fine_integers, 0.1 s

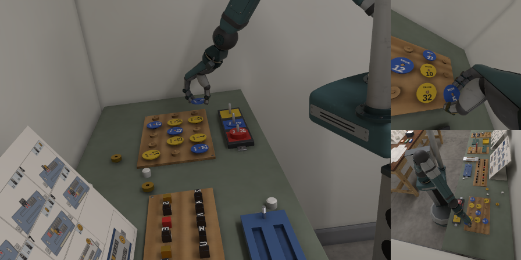R 531 329 68, 0 0 -100, 84 55 0, 43, tips 15 17 124, 21 75 125, 4 74 125. Base. Camera -567 743 508, 85 -30 -42, -38 -92 -11
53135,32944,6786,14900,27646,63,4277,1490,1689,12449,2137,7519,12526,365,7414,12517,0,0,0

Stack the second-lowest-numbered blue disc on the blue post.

48496,31134,7373,14675,27807,-63,2826,1499,2799,12240,2133,6828,12443,384,7025,12424,0,0,0
